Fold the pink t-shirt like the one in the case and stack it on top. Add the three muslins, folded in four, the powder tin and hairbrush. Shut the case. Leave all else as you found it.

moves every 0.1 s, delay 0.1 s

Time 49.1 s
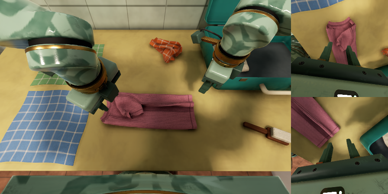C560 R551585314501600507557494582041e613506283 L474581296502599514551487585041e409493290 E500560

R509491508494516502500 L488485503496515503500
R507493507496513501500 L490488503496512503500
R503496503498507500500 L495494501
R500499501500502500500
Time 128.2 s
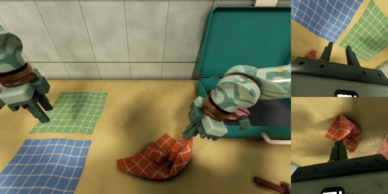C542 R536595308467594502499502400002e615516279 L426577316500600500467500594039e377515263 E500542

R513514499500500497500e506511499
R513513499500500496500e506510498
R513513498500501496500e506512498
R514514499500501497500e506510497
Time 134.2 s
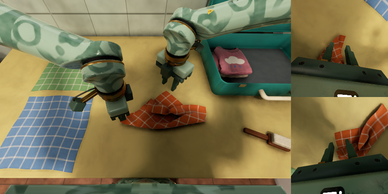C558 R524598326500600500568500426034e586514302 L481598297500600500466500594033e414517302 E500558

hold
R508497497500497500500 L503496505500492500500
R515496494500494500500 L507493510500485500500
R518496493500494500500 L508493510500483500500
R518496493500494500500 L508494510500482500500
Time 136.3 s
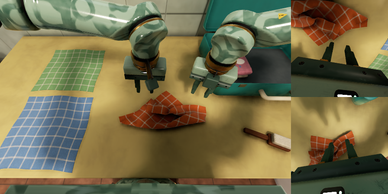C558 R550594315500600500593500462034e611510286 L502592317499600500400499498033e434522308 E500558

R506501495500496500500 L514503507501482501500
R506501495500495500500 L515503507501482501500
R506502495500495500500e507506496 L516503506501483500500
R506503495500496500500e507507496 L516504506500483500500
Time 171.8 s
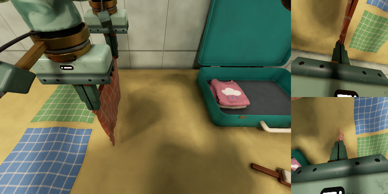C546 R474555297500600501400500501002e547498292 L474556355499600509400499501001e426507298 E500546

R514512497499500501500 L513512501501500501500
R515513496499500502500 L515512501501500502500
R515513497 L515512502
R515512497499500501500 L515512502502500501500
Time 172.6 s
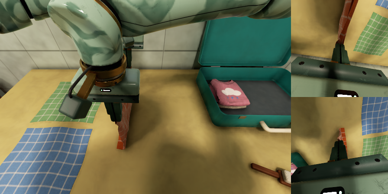C546 R486566297496600501400496501002e560502297 L486567355495599509400495501001e436513301 E500546

R515513497498500501500 L515512502502500501500
R515512497499500501500 L515512501501500501500
R515513497499500501500 L515512501501500501500
R515513497499500501500 L514511501
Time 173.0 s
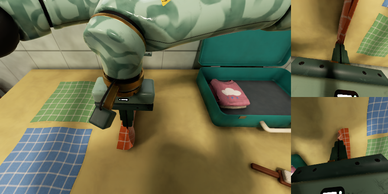C546 R491571297494600501400494501002e566505298 L492572355494599509400494501001e441515302 E500546

R515512497499499501500 L514512502502500501500
R515512496499499501500 L514512502
R514512497499500501500 L514511501501500501500
R514512497499500501500 L514511501
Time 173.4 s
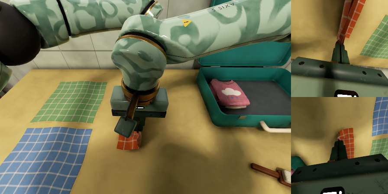C546 R498577297492600501400492501002e574509299 L499579355492599510400492501001e449520303 E500546

R514511497 L514511502
R514511497 L513511502
R513511496 L513510501
R513511496 L513510501
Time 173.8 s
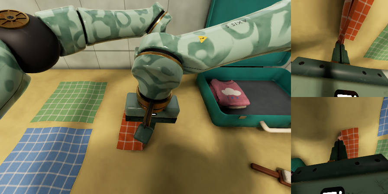C546 R504583297491600501400491501002e580512298 L505584355492599509400492501001e455523303 E500546

R513511497 L513510502
R513511497 L513510502
R513511497 L512510502
R512510497 L511509501
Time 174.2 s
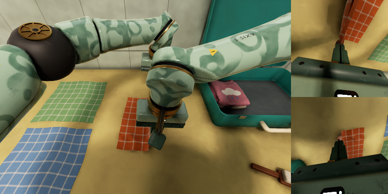C546 R509587297491600501400491501002e583514298 L510588355492599509400492501001e460526302 E500546

R507506497 L507505501
R503502497
L500499502
hold
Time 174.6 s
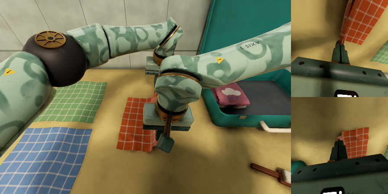C546 R512590297491600501400491501002e586515298 L513591355492599510400492501001e464529302 E500546

hold
R494501500499499498500 L494500503501499498500
R487503504499498496500 L488501504501499496500
R484504505499498496500 L486503504501499495500
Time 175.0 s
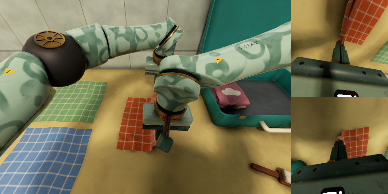C546 R510590298494600501400494500002e581515299 L511591356493599510400493500002e459529303 E500546

R485504505499498496500 L487504504501498495500
R486505504500498495500 L488504503501498495500
R486506503500499495500 L488504502500499495500
R485507502500499495500 L487506503500500495500
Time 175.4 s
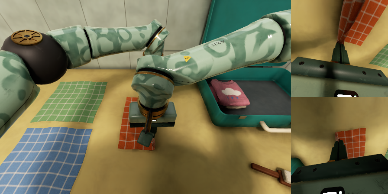C546 R505592300500600500400500498002e573515301 L506593357499599511400500498002e451530305 E500546

R486508501500500495500 L487508503500500494500
R486509501500500495500 L488509502500500494500
R486510501500500495500 L488509502500500494500
R487510500500500494500 L489510502500500494500
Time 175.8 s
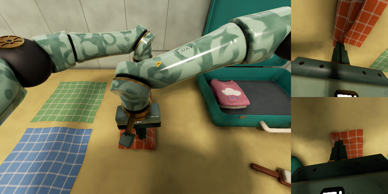C546 R498596301509600499400509498002e559517302 L500597358509599510400509497002e440534306 E500546

R488510500500499494500 L489510502501500494500
R488511500500499494500 L490510502501500495500
R488511500500500495500 L490510502500500495500
R490511500500500495500 L491510503500500494500
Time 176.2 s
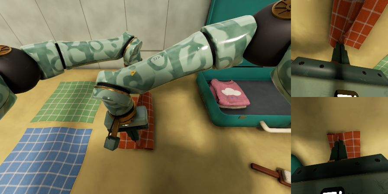C546 R492601302518598499402518497002e548519302 L495602359517598510401517498001e432538305 E500546

R490511500500500495500 L491511503501500494500
R490511500500500495500 L491511502501500494500
R491512500500500494500 L492510502500500494500
R492512499500500494500 L493510502500500495500
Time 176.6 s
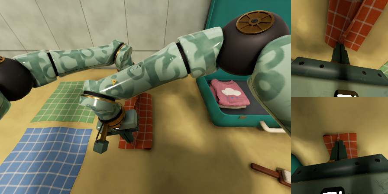C546 R488606303525597499403525497002e538523300 L491608360525596510403526497001e426543304 E500546

R494511499500500495500 L494510502501500495500
R495509499500499497500 L496510501501500496500
R496509499500499497500e491512498 L497509501501500497500
R497509499e494515500 L498508501501499497500
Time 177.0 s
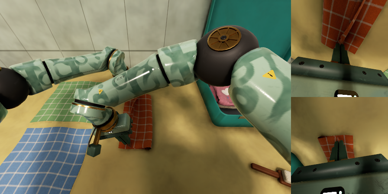C546 R485611303532595500405532497002e532527298 L489612360531594510405532498001e423548303 E500546

R498508498500500498500e494511499 L498507501
R499504498e496506499 L499504501500500499500
hold
hold
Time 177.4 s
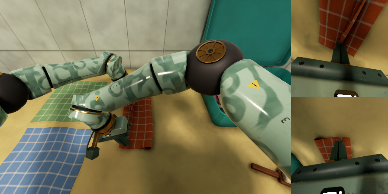C546 R484614303534594500406534497002e530530298 L488615360534594510406534497001e422549302 E500546

hold
R501500498 L499499501
R502500498 L497499502
R503501498 L496499502
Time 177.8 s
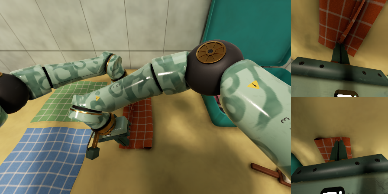C546 R485614303534594500406534497002e530530298 L487615360534594510406534497001e421550302 E500546

L496499502
R502500498
L499499501
hold
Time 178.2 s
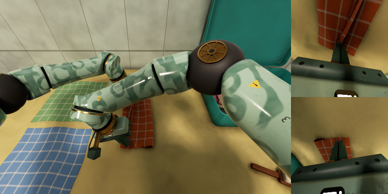C546 R485614303534594500406534497002e531531298 L486615361534594510406534497001e421550302 E500546

hold
R496499498499501501515 L496498501501500501514
R493498498499501502531 L493497501501500502531
R493496498 L493496500
R495494499500500502503 L495495499500500502503
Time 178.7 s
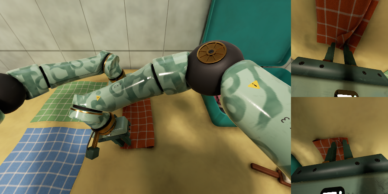C546 R484614303533594499406533498033e531531298 L484615361533594510406533498033e420549302 E500546

R497491500500500504500 L497491499500500505500
R498487500500500506500 L498486499500500507500
R499481500500500508500 L498481499500500507500
R498478499500501508500 L497478498500500508500
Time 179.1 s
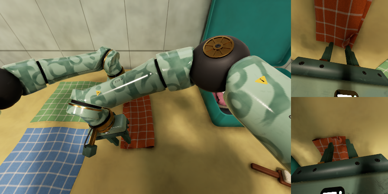C546 R482609303526597499403526498036e535527300 L482610361525596510403526497036e421543303 E500546

R498482499500505506500 L497481498499498507500
R500486499501509504500 L497487498499497505500
R501489500502514502500 L497490498499496503500
R502491500502517501500 L497491498499494501500
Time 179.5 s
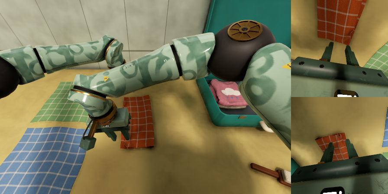C546 R481602303517598499402517508036e540524301 L481603360516598510402517494036e422537303 E500546

R503491499501519501500 L497492497498494501500
R505491499501519501500 L497492497498494501500
R506492500502518501500 L496492497499494501500
R506492500502518501500 L495492498499494501500
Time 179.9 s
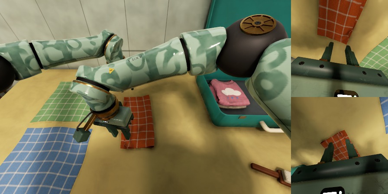C546 R483598303515599496408515536036e544523302 L480599359514599509402515484036e421535303 E500546

R506492500501519500500 L495493498498494501500
R508493500501518500500 L496494497498494502500
R509493500502518501500 L495494497499494502500
R509493500502518501500e514502503 L495494497499494501500
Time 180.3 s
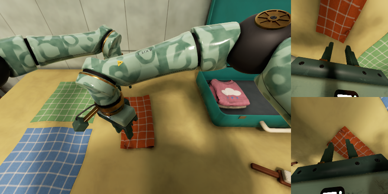C546 R486595303513599495420514558036e548522302 L478597359512599509404513476036e421533303 E500546

R509494501502519500500 L494494497499494501500
R509494501502519500500 L494494497499495501500
R510493501501518501500 L494494497498495501500
R511494500501518501500 L494495497498494501500
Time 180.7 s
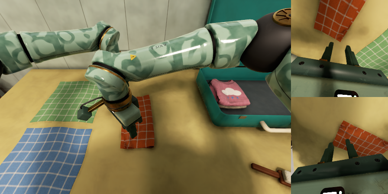C546 R490592304510599494443510581036e556522303 L475594357509599508406511466036e419531302 E500546

R511495501502518501500 L495496497499494501500
R511495501502518500500 L494495496499494501500
R511495501501519500500 L494495496498494501500
R512495502502519501500 L494495497498494501500
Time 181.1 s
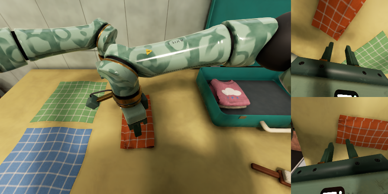C546 R495589304507600494468508594036e563521303 L472592356507600506410509457036e418529302 E500546

R512496502502518501500 L495496497499494501500
R511496502501518500500 L495496497499494502500
R510496501501518500500 L494497496499494502500
R511496501502518501500 L495497496498494501500
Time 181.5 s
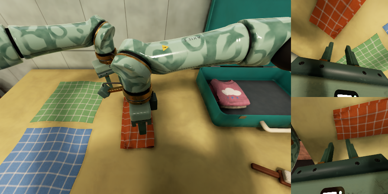C546 R500588305505600495493506600036e568522303 L470591355505600505414507450036e417528301 E500546

R511496502502518501500 L496496496498494501500
R510497502502519500500 L496496497499495501500
R509497502502519500500 L495497497499494501500
R509497502501518501500 L495497496499494501500
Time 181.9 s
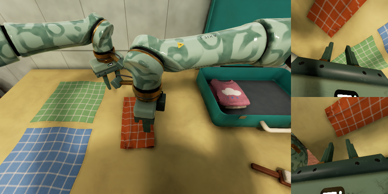C546 R504587306502600496522503598036e574522302 L468589354503600503419504442036e416527301 E500546

R509497502501518501500 L496497496498494501500
R508498502502518500500 L497497496498494501500
R507498502502518500500 L498497496499494501500
R506498502502518501500 L498497496499494501500
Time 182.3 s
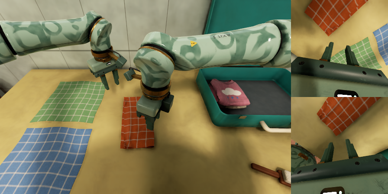C546 R509585308500600499552501586036e581523301 L466588352501600501425501434036e415526300 E500546

R506498502501518500500 L499497496499494501500
R506499502500519500500 L499498496499494501500
R505499502500519500500 L499498496500494501500
R505498502501518500500 L499497497500495501500
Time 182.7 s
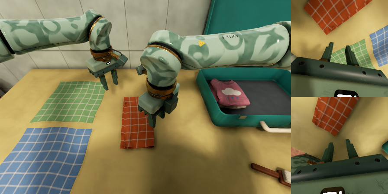C546 R511585309499600500574501567036e583524301 L465587351499600500432499427036e415525300 E500546

R506498503501518500500 L499497497500495501500
R506498503500519500500 L499497496501494501500
R505499503500519500500 L499497496501494500500
R505499503500518500500 L499498496500494500500
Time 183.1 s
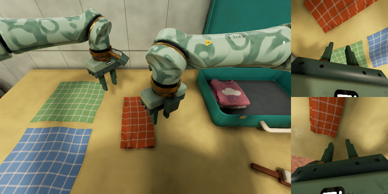C546 R514584310499600500590500543036e586525300 L465586349498600501439499421036e413524299 E500546

R505498503500518500500 L499498496500494501500
R505498504500518499500 L499497496500494501500
R505499504500519499500 L499497495500494501500
R504499504500519500500 L499498496500494501500
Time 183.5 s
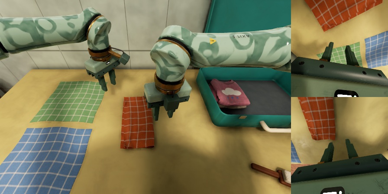C546 R516584312500600500599500515036e587526300 L464585348497600501446499416036e413524299 E500546

R505498504500518500500 L499498496500494500500
R505498504500518500500e504506499 L499498495500494500500
R504499504501518500500 L499498495500494501500
R504499504500519500500 L500498496500494501500
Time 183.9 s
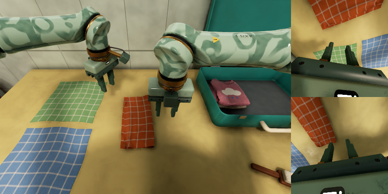C546 R518584314500600500599500486036e589529300 L464585346496600501455499411036e412524299 E500546

R505499505500519500500 L500498496501494501500
R505499505500518500500 L499498496501494501500
R504499505500518500500 L499498495500494500500
R504499506500519500500 L499498495500494500500
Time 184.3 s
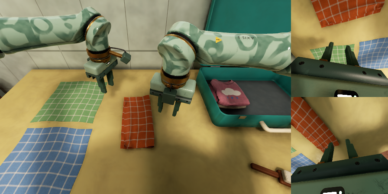C546 R520584317500600500591500458036e591530299 L464585345495600501463499407036e411523298 E500546

R504499506500518499500 L499498495500494501500
R503499505501518499500 L500497495500494501500
R503499505501519500500 L500498495500494501500
R504499506500519500500 L499498495500494500500
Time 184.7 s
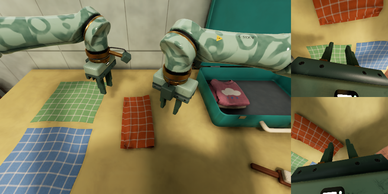C546 R522583319500600500578500437036e591531299 L464584343494600501471499404036e410523298 E500546

R504499506500518500500 L499498495500494500500
R503499505500518500500 L499499495500494501500
R503499505500519500500 L500499495500494501500
R503499506500519500500 L500499495501495501500
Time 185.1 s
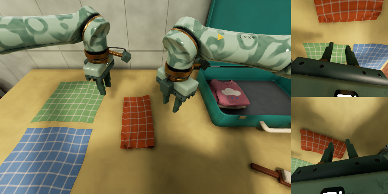C546 R524583322500600500556500417036e592533299 L463584341493600500480499402036e410523297 E500546

R502499507500518500500 L499499495501495501500
R502499506501518500500 L499498495500494500500
R502499506501518500500 L500499495500494500500
R502499507500518500500 L500499494500494501500
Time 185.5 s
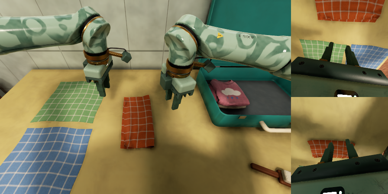C546 R525583325500600500526500404036e592534299 L463583339492600500490500400036e408523297 E500546

R502500507500519500500 L500499494500494501500
R502500506500517500500 L499499495500494501500
R501499503500510500500
L500500499
